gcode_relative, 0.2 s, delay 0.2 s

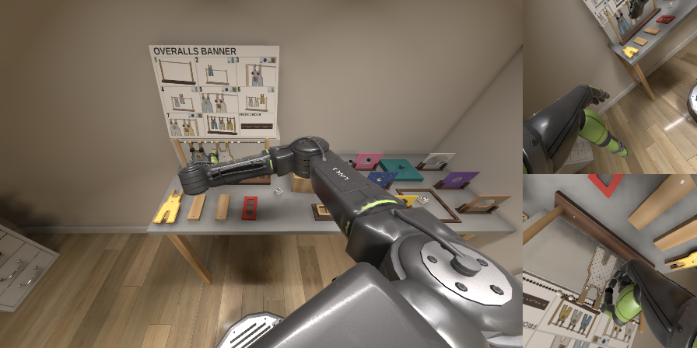R 617 -146 168, 87 -48 12, 16 4 -99, 4, tips 18 33 106, 18 59 108, 7 45 62, -10 42 56, -22 42 51. L 328 484 239, 0 -1 -100, -81 58 -1, 96, tips 15 12 123, 21 -106 124, 4 -106 125, -13 -107 122, -28 -104 102. Base. Head -30 44. Camera 94 -37 562, 62 -36 -69, -49 -87 0

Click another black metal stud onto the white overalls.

T1 G91 G1 X-0.9 Y-0.2 Z0.0 A0.0 B0.0 C0.0 S0.3
